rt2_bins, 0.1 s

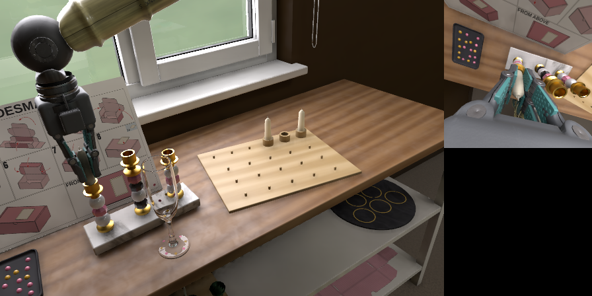R 781 201 944, 0 0 -100, -27 -96 0, 14. Camera 207 423 1286, 59 -62 -51, -75 -65 -8

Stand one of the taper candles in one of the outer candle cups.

0 128 128 126 128 128 128 239
